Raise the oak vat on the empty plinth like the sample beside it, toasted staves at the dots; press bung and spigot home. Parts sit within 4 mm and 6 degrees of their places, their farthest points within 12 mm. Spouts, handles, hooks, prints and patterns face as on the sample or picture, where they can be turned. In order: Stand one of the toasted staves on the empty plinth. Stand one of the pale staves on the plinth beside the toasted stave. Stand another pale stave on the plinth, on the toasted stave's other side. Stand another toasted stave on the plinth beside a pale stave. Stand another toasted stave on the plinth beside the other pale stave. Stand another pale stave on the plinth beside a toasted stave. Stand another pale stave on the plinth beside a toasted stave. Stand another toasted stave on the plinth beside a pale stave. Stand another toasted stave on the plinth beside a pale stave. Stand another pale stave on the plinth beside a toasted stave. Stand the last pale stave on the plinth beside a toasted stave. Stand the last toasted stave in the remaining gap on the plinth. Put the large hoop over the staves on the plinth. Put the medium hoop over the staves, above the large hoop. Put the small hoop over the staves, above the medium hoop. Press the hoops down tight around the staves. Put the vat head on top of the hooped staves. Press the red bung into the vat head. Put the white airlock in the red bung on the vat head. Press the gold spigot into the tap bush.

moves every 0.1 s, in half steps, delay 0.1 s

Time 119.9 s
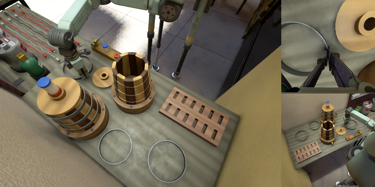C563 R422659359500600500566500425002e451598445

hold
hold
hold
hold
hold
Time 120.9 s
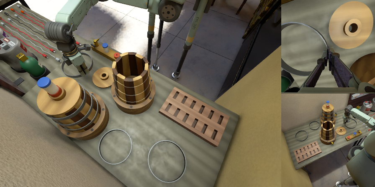C563 R427648356500600500566500425002e451593444

R562398466
R563398464504498502500
R563400464504500502500
R567400462505500503500
R569402463
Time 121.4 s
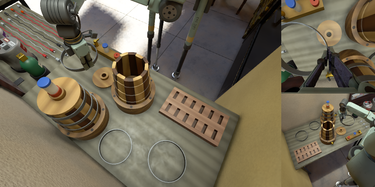C563 R443621347497600503566504425002e453578435

R572404460503500504500
R573408458503500504500
R580418455505500503500
R586426452
R597442448503500504500e533448432
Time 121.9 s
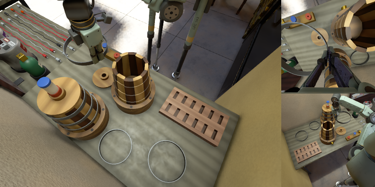C563 R463598336495600506565508425002e458563421

R603456445503498504500e538452427
R609476444504498505500e528482413
R607494443e522504407
R606508444504500502500
R605514446
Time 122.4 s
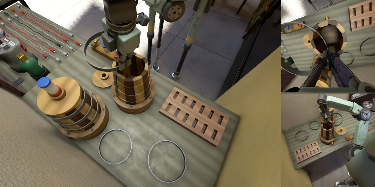C563 R488590323492599508566512425002e465556400

R583516457501500503500
R560516469
R528508486
R509502496
hold
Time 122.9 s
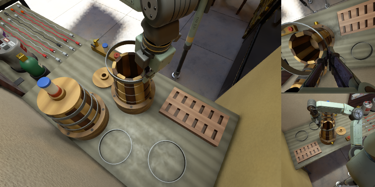C563 R507594313490599509565513425002e472555385

R498500499502500501500
hold
hold
R499522502504500502500
R499546502504500505500
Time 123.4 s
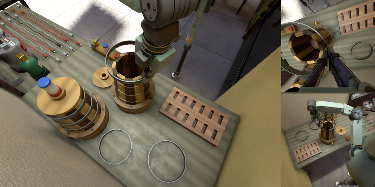C563 R507594313490599510565514425002e472555385

R499558502504500505500
R500552504504500502510
R500532504
hold
hold
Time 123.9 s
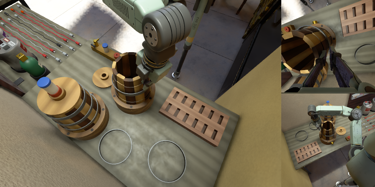C563 R507606313489599512565517426013e470559384

R500500500
R500500500500500500492
hold
hold
hold
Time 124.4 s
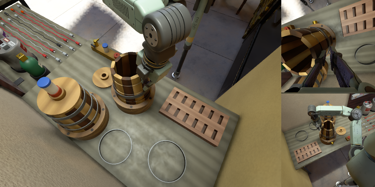C563 R507606313488599512565517426009e470559384

hold
hold
R502472496
R503446495e520472497
R504438493500504500500
R504450489499510502518
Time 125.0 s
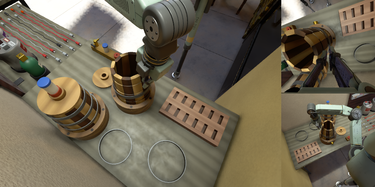C563 R507600313489599513565517426006e472557383

R506478476498526499500e511508472
R508508461498544499500e508526461
R508532445496566498500
R508544436494580499500
R509552434494588499500
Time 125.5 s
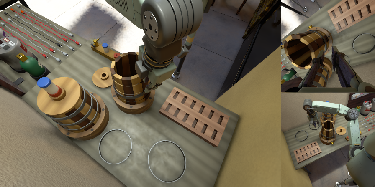C563 R509597305493599514539516409024e476558376

R507558433493590501500
R504560436493588501500e503538465
R503562437492590502500e500542468
R503568437492592502500e505532471
R503568437493590505500
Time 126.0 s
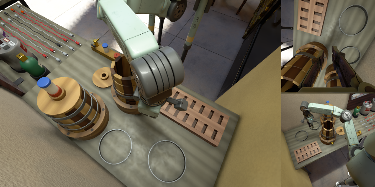C563 R510612288503599510461511408024e479565366

R500566438493590505500
R501568436493592505500
R500568438494590506500
R501568441496590507500
R500564443497586505500
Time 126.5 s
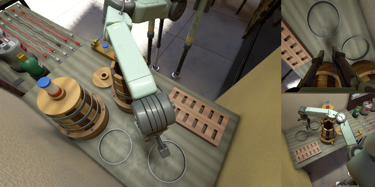C563 R510629272504600503406504466024e484571357

R500562445497582505500
R499548456497564505500
R499534470497546505500
R499516486498524504500
R500506496
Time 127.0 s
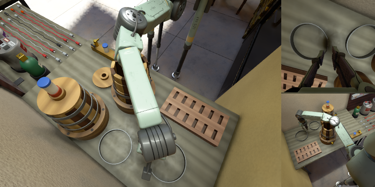C563 R510643260500600500404500528024e493578348

hold
hold
Re504492500
Re512480500
Re516472500
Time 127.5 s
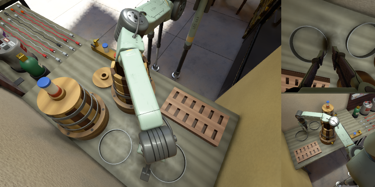C563 R510644259499600500405499532024e493578348

Re521466500
Re519472499
hold
hold
hold
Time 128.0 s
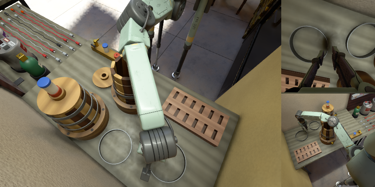C563 R510644259499600500405499532024e498572348

R498522499
R499544497e489530494
R499556497501500498500
R499554497
R499546497
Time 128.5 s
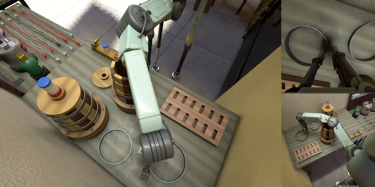C563 R510650259499600500405499532024e496577347

R501540498
R500522500
hold
R500500500
R500500500500500500476
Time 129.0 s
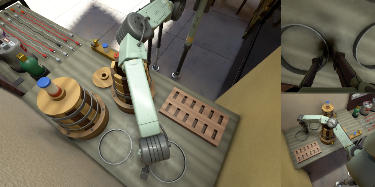C563 R510659258500600501405500532024e495581346

hold
hold
hold
hold
hold
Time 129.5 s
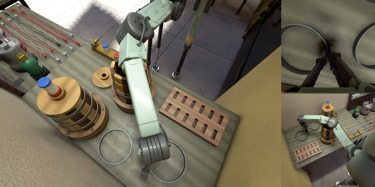C563 R510659258500600500405500532004e495581346

hold
hold
hold
hold
hold
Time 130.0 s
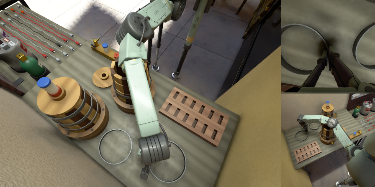C563 R510659258500600500405500532002e496581346

hold
R497474505
R492446514498500499500
R484416532e465452538
R477398549500500496500e446458552
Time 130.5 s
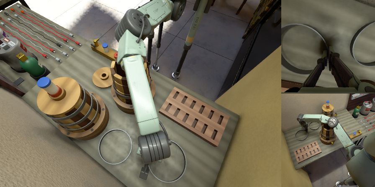C563 R509654260500600500405500532002e494577348

R474390556e436476558
R470388559500500496500e436490558
R469388560500500496500e442494555
R466388561500500496500e456482555
R466386566500500496500e464466560
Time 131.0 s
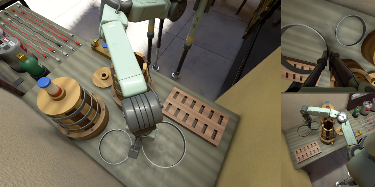C563 R503627274502600499405503531002e479570362

R466392570501500494500e466476557
R463396575501500494500e466476566
R460408581500500496500e468472569
R454420591500500496500e467470585
R450438603501500494500
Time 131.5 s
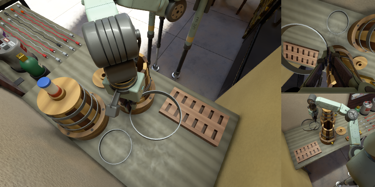C563 R493599292506600497405506531002e470563379

R445462611501500494500
R443482615500500496500
R445502616500500496500
R447512612501500494500
R455516594501500494500
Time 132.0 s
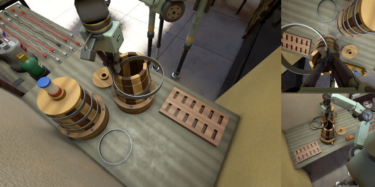C563 R480591321508600496405509531002e460560407

R467514568
R482508536
hold
hold
hold
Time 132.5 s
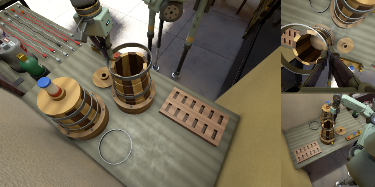C563 R473593336511599497406511531002e457564422

R494518506497500496500
R491534509497500494510
R491530509
R498510504499500497504
hold
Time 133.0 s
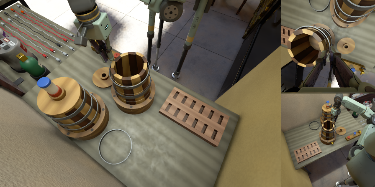C563 R471598337513599496406514531012e455568424

hold
hold
hold
hold
R495480497500504500500
R490462490500508500516
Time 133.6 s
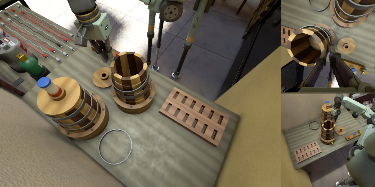C563 R472598337514599495406515531008e455568425

R489470471501520503500
R486492447503538504500
R487516415503560504500
R493534393504578505500e509500414
R508556386504588505500e509514402
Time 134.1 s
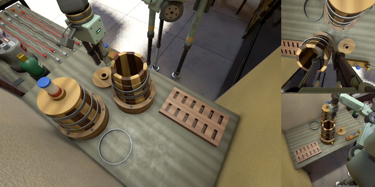C563 R468594326511599494417512555024e458562416

R524576390504590505500e507532401
R538588402504588505500e511532410
R548596410504588505500e519524412
R547602419505586503500e524522420
R546606425506586501500
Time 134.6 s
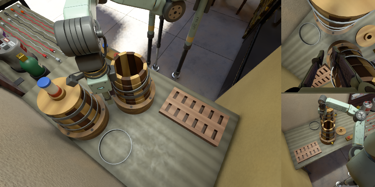C563 R475613299502600495481506598024e461568391

R538610432505582498500
R528606440503576499500
R516584454503560499500
R510560469503542499500
R506532485500522500500
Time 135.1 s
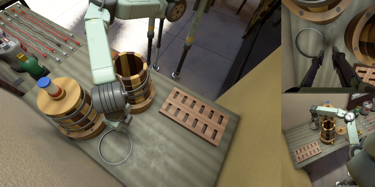C563 R483639283500600500547500588024e468577372

R503512495
hold
hold
hold
Re506480501
